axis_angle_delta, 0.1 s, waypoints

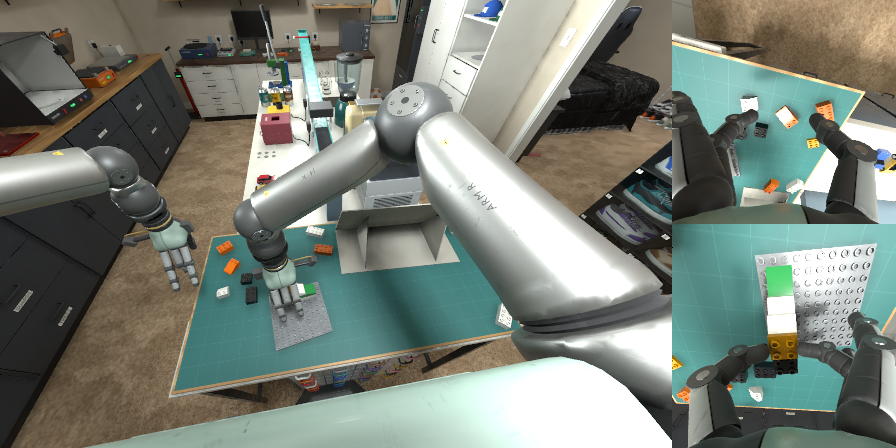R 424 86 95, 1 -1 -100, -99 -17 0, 28, tips 0 -25 128, 23 77 145, 0 21 130, -23 77 145. L 544 352 140, 0 0 -100, 99 17 0, 60, tips 0 39 145, 23 -101 131, 0 -38 146, -23 -101 130. Base. Camera 133 -9 695, 64 -10 -76, -15 -99 0

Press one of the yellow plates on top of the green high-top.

right position: 0.0 0.0 0.5; rotation: 0.77 0.05 0.63 0.8; gripper: 4.3; thumb: 0.0 -0.8 0.1; index: 0.0 1.2 -0.7; middle: 0.0 1.0 0.0; ring: 0.0 1.2 -0.6
left position: 0.0 0.0 0.0; gripper: 6.1; thumb: 0.0 0.1 0.0; index: 0.0 -0.3 -0.2; middle: 0.0 -0.1 0.0; ring: 0.0 -0.1 -0.1
base: 0.1 0.0 0.0
